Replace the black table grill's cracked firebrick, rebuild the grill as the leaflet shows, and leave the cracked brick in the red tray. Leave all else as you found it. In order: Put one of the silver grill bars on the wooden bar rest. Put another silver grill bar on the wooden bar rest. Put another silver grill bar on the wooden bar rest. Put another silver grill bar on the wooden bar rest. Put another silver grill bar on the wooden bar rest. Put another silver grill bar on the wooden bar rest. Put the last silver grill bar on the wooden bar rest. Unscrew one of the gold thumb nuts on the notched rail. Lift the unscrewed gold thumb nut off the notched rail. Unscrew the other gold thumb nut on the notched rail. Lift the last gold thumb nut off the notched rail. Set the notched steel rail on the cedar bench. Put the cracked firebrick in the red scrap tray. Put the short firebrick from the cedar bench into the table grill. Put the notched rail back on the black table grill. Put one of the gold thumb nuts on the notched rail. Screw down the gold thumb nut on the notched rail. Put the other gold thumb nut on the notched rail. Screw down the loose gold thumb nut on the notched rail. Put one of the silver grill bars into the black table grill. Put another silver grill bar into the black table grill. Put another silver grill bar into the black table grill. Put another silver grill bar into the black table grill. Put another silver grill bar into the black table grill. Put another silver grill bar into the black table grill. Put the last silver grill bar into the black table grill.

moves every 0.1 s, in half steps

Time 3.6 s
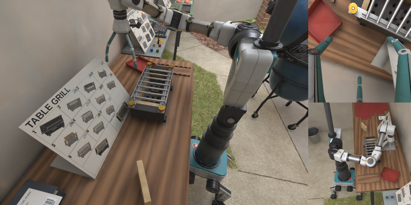C545 R463605440500600500466500406175t500404700i583548700m417548700e531570490

R501498496
B496502500
B485506500
R504496495 B470511500
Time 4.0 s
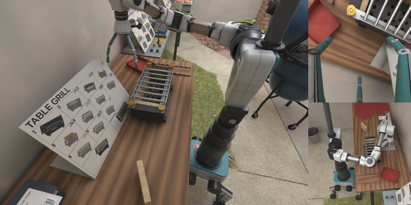C545 R466606438500600499466499406175t500404700i583548700m417548700e533570488

B458516500
B450520500
B447521501
B449519501
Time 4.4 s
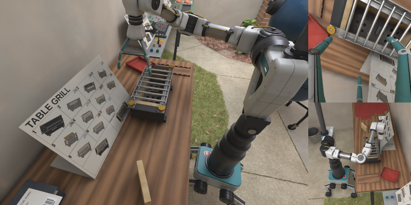C545 R484605421500600500466500406175t500404700i583548700m417548700e549570473

B456516500
B467512500
B481507500
hold
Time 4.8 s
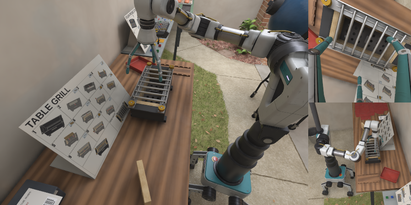C545 R494605413500600500466500406175t500404700i583548700m417548700e562570464

hold
hold
hold
hold
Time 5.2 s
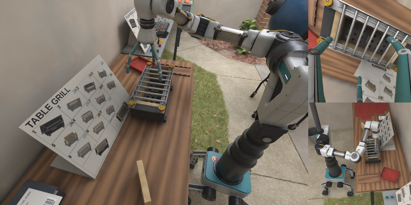C545 R494605414500600499466499406175t500404700i583548700m417548700e562570464

hold
hold
hold
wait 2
Rt500505500i495497500m505497500
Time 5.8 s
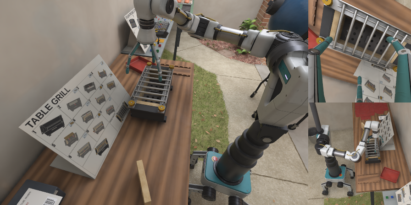C545 R494605414500600500466500406175t500404700i583548700m417548700e562570464

Rt500519504i482490505m518490505
Rt500530507i474485507m526485507
Rt500530505i474485505m526485505
Rt500530503i474485503m526485503
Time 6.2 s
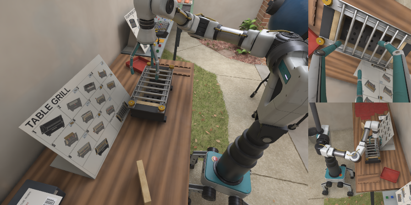C545 R494605414500600500466500406128t500430705i561535705m439535705e562570464

Rt500530500i474485500m526485500
Rt500525498i478487498m522487498
Rt500517497i485491497m515491497
Rt500512496i489494496m511494496
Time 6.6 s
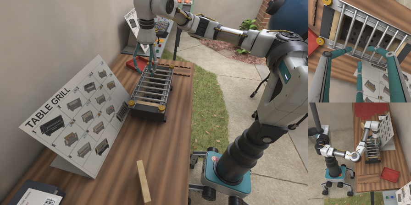C545 R494605414500600500466500406054t500467705i530517705m470517705e562570464

Rt500510496i491495496m509495496
Rt500507496i492496496m508496496
hold
Ri498499499m502499499
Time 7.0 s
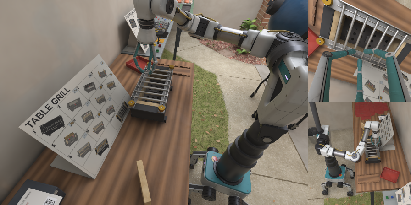C545 R494605414500600500466500406027t500480699i517510700m483510700e562570464

hold
hold
hold
R502496494
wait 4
R507478505e507478509
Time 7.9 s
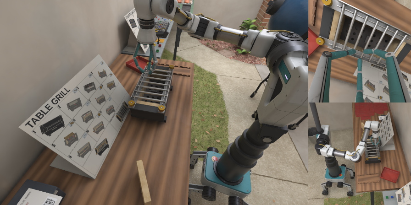C545 R494605414500600500466500406027t500480699i517510700m483510700e561570464

R515462518500498500500e521454524
R534456548500492500500e545434552
R554466576500486500500e572428577
R564476595500484500500e594426589
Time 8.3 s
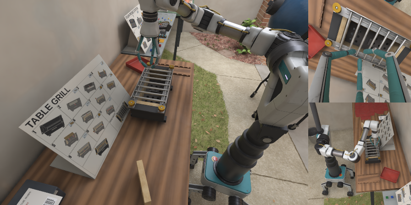C545 R498599420500600500470500405027t500480699i517510700m483510700e568560471

R567482598500482500500e602424583
R558488582500486500500e588438563
R544492560498490499500e567454545
R526494535e542476526
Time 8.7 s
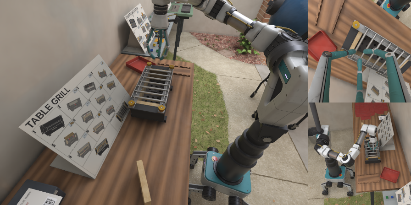C545 R508597436499600500478500402027t500480699i517510700m483510700e583549483

R514496515
hold
hold
hold
